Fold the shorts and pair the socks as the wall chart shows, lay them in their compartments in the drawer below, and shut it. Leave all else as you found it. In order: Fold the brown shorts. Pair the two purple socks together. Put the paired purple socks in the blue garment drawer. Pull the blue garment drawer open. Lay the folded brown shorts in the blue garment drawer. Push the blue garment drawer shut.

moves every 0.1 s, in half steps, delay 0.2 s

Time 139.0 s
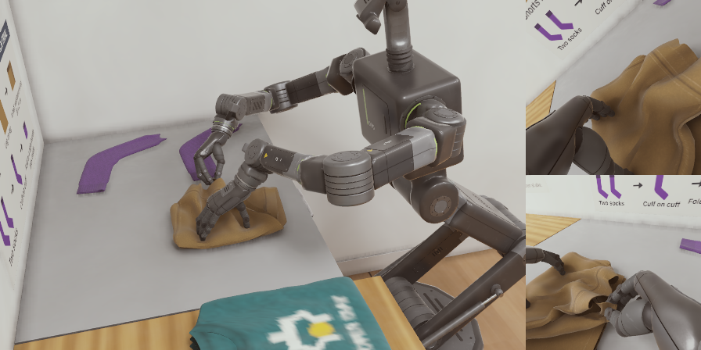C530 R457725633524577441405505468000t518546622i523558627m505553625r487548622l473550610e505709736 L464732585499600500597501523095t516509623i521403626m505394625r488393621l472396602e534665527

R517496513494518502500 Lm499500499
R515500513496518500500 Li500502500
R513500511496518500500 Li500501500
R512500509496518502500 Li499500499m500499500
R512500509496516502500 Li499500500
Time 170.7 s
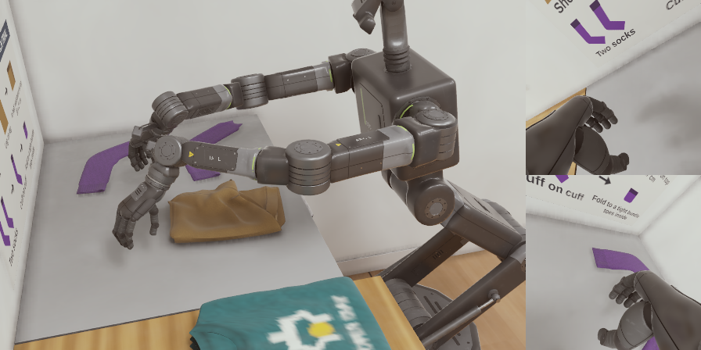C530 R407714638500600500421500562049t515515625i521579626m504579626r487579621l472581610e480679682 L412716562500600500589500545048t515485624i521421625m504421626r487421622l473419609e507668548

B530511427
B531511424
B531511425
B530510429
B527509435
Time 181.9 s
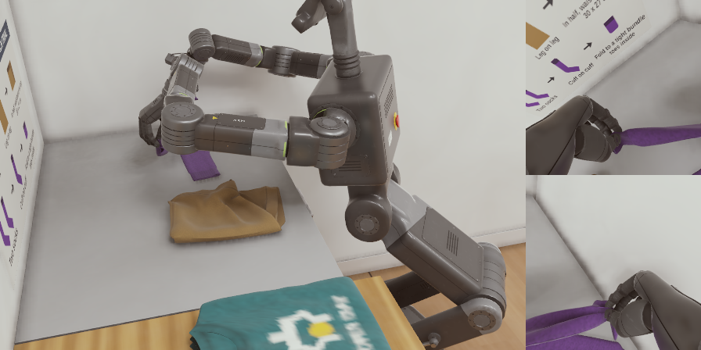C530 R428703729500600500440500580000t517544622i521558626m504553624r487549622l473552610e507683745 L415702654500600499597500525000t515454622i522443626m504445625r487450622l473448609e446660581

hold
R510498505501500502500 L510498505502498499500
R519498512504502502500 L518500515
R525500515505504504500 L523502519
R527502514505504504500 L525502518e502494520
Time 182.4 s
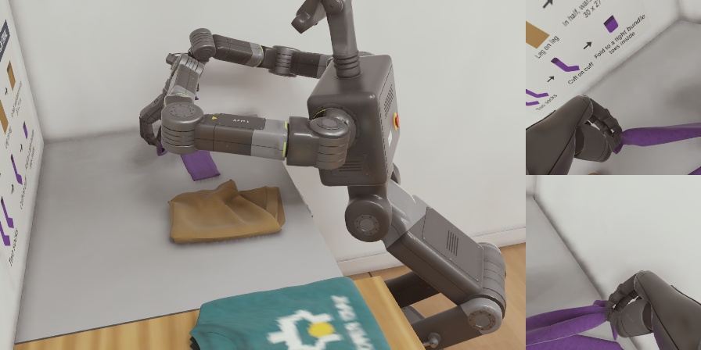C530 R429703730499600501441499580000t517544622i521558626m504553624r487549622l473552610e509684746 L417703655501600500597499526000t515454622i522443626m504445625r487450622l473448609e446660583

R529504513507504503500 L528506516501500502500e503486517
R530508510505504501500 L530510510e504482514
R532520506504504502500 L532520506e502494511
R534526503504506502500 L533526504e501504509
R536530502504506502500 L534530503e501502509
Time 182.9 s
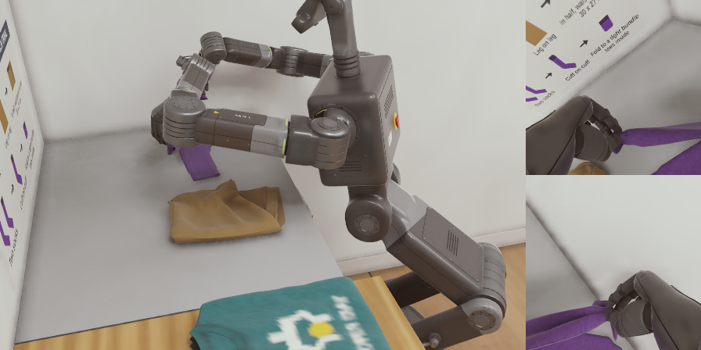C530 R437706734496600505444493583000t517544622i521558626m504553625r487549622l473552610e516686751 L424706659500600501596500526000t515454622i522443626m504445625r487450622l473448609e447657586

R533530501503506501500 L534528503e503494512
R532534502 L533532501e502500515
R533532504503504501500 L532532502
R532532502503506501500 L532534502
R532532502500506500500 L532534502
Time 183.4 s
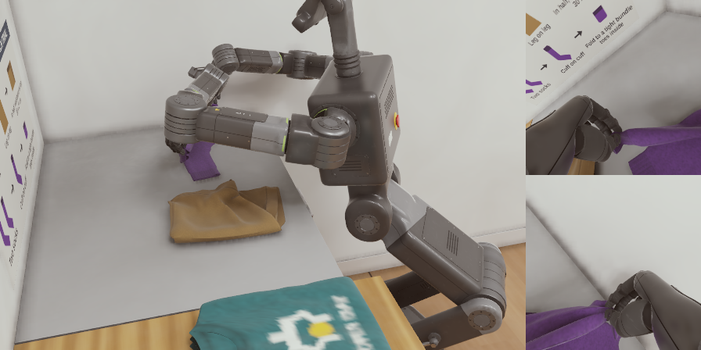C530 R445715735495600508448491585000t517544622i521558626m504553625r487549622l473552610e523691754 L433715661500600501596500526000t515454622i522443626m504445625r487450622l473448609e447658589

R531530500500504500500e525508511 L532532502
R532530502499504498500 L532530502
R529528501497504499500 L529528501
R524526502497504499500m501488494 L524526502
R522524501499504498500 L523526500
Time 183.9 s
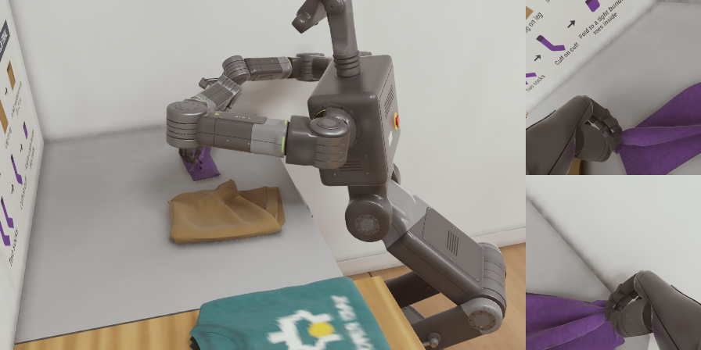C530 R453724736496600508452491587000t517544622i521558626m504553625r487549622l473552610e530694757 L441723662500600501597500526000t515454622i522443626m504445625r487450622l473448609e447663592

R522522501499504498500l500499500 L522524501
R519520500 L519520500e503508512
R516518500497502499500 L516518500
R509508499 L509508499
hold
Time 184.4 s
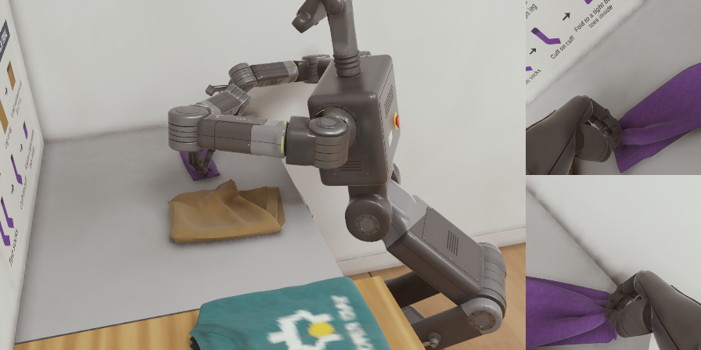C530 R458730737497600506454493589000t517544622i521558626m505553625r487549622l473551610e535695758 L446730662500600501596500526000t515454622i522443626m504445625r487450622l473448609e448667595

L501498497
hold
hold
hold
L501498497
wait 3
R502502499499498498500t504534479i498475488m500489494r500501500l500501500 L501504497t506468480i497526488m501511495r500499500
R502506499496496498500t501519491i499484494m500495497r500504500l499504500 L499508498t503483492i498516494m501505498r500496500l499496500
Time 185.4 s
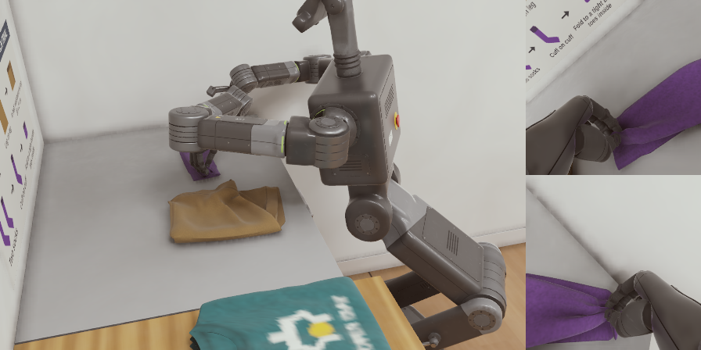C530 R459731737497600506455494589000t517544622i521558626m505553625r487549622l473551610e535696758 L446731662500600501597500526000t515454622i522443626m504445625r487450622l473448609e447667595

R500508500493496497500t499499500i499496498m499502499r500508500l498508500 L499508498t500502501i499504498m500499500r500493500l500494500
R499504498493496497500t498492502i499500499m500504500r500508500l498509500 L501504497498498501500t500509502i499499499m500498500r500493500l500493500
R501502497496498498500t497488502i499503499m500507501r500508500l500507500 L501502497t500513502i499496499m500495500r500492500l500493500
Ri500502500r500504500l501504500 L501500497500500500500t500511502i499498500m500497500r500497500l500496500
R502498499t498489500i500506500m500506500r500506500l501505500 Lt500509501i500495500m500494500r500494500l500494500
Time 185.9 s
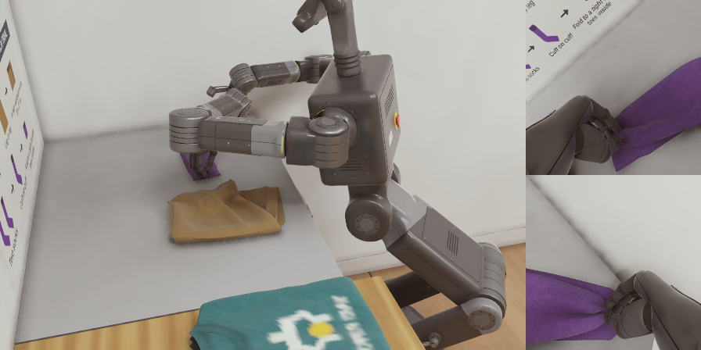C530 R459732737499600501452499588006t516537624i521558625m504558625r488558622l471560610e536696758 L446732662500600500596500527005t515462624i521442625m504442625r487442622l473441609e448668595

R499496498500498500500t500497500i500503500m500502500r500503500l501503500 Lt500503500m500497500r500497500l500496500
Rt500496500i500506500m500505500r500506500l501506500 Lt500504500i500493500m500495500r500494500l500494500
Rt501499500 Lt500501500i500497501m500498501r500497500l500497500
Rt501496500i500505500m500506500r500505500l500506500 Lt500504500i500495500m500495500r500495500l500495500
R502498499500500500500t500498500i500502500m500503500r500502500l500503500 Lt500502500i500498500m500497500r500497500l500498500
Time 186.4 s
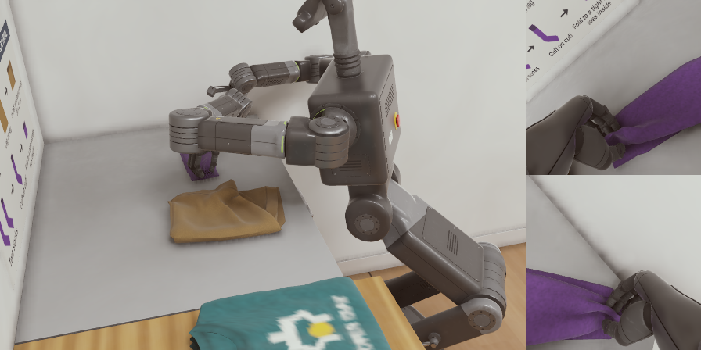C530 R458732737500600501451499587021t515529624i521565625m504564625r487565622l473567610e536696758 L446733662500600500596500527020t515471624i521435625m504436625r487435622l473433609e447668595

Rt500495500i500505500m500505500r500505500l500505500 Lt500506500i500493500m500494500r500494500l500495500
R499498498t500497500i500503500m500502500r500503500l500502500 Lt500502500i500497500m500498500r500498500l500498500
Rt500494500i500506500m500505500r500506500l500505500 Lt500506500i500494500m500494500r500495500l500494500
Rt500497500i500503500m500503500r500502500l500502500 Lt500502500i500497500m500498500r500498500l500498500
Rt500494500i500506500m500506500r500505500l500506500 Lt500506500i500493500m500494500r500494500l500494500
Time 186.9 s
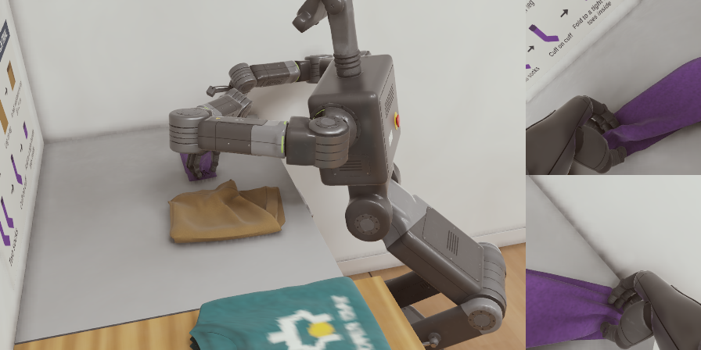C530 R458733737500600501451499587030t515524624i521569625m504569625r487570622l473572610e536696758 L446733662500600500596500527030t515475624i521430625m504431625r487430622l473428609e448668595

R501496497500498500500t500498500i500502500m500503500r500502500l500503500 L501498497t500502500i500497500m500498500r500498500l500498500
Rt500494500i500505500m500506500r500506500l500506499 Lt500507500i500493500m500494500r500494500l500494500
Rt500497500i500502500m500503500r500503500l500502499 Lt500503500i500497500m500498500r500498500l500498500
R502498499t500494500i500506500m500506500r500506500l500505500 Lt500507500i500492500m500493500r500494500l500494500
Rt500498500i500503500m500502500r500502500l500502500 Lt500502500i500499500m500498500r500498500l500498500
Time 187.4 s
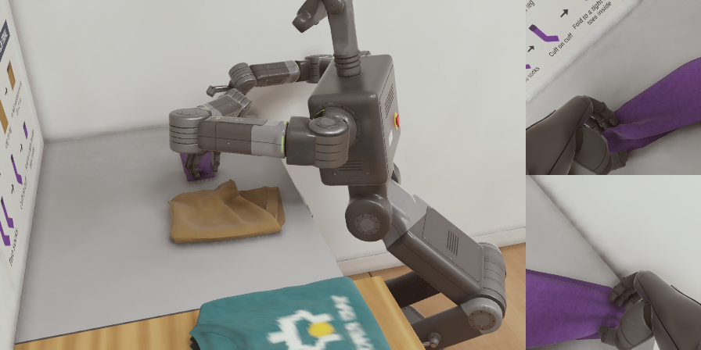C530 R458732737500600501450499587045t515517624i521576625m504577625r487578622l472579609e536696758 L445733662500600500596500527045t515483624i521422625m504424625r487423622l473421609e447668595

Rt500495500i500505500m500505500r500505500l500505500 L501496497t500505500i500497500m500495500r500495500l500495500
Rt500498500i500502500m500502500r500502500l500502500 L500490496t500502500r500498500l500498500
Rt500496500i500504500m500503500r500503500l500503500 L500478496t500503500i500498500m500497500r500497500l500497500
L500468496m500498500r500498500
Rt501497500i500503500m500503500r500502500l500502500 L501460495i500499500
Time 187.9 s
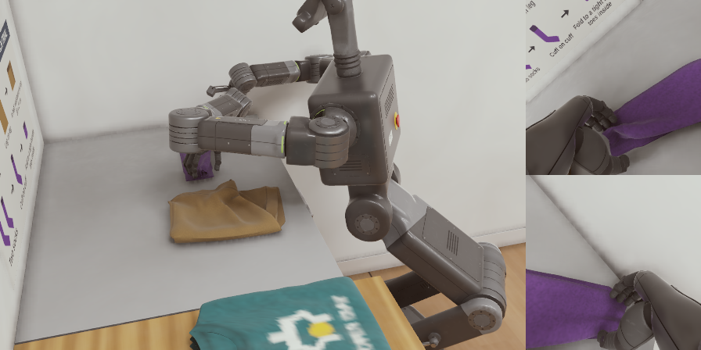C530 R458733737500600501450499587055t514512624i521581625m504582625r487582622l472585609e536696758 L445731662500600500596500527054t515487624i521418625m504418625r487418622l472416609e447667594

Rr500502500 L500456493500502500500
R501496497 L500454484500504500500e500468484
L498456473500508500500e500452469
L496456455500508500500e503444454
L492452440500508500500e502454433
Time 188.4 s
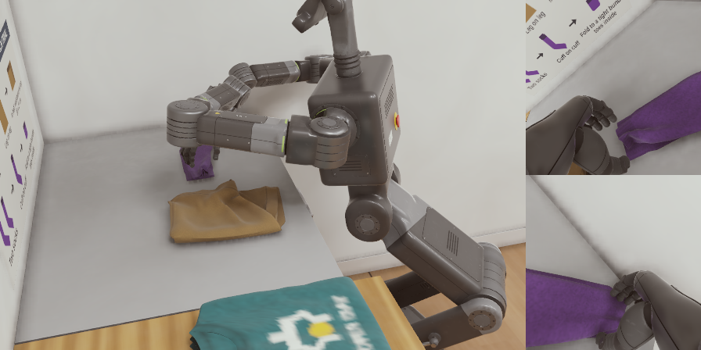C530 R458733737500600501450499587060t515509624i521584625m504584625r487585622l472587609e536696758 L445720659500600500597500524056t515489624i521417625m504417625r487417622l472415609e447659590

L490456426500508500500e502470419
L488460418500510500500e506476405
L486466419500510500500
L486474419499508498500
L486480419500510500500
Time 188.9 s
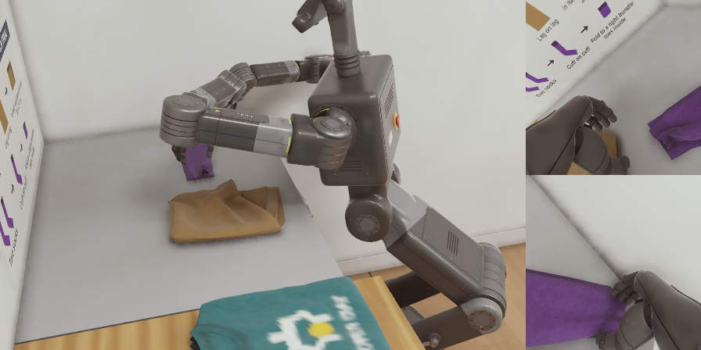C530 R458732737500600501450499587060t515509624i521584625m504584625r487585622l472587609e536696758 L442709640500600500599500516056t515489624i521417625m504417625r487417622l472415609e449651568

L485484420500512500500
L484486419500510500500e533506403
L483488417500510500500e542504402
L482488413500512500500e550518397
L481490411500512500500e556532399
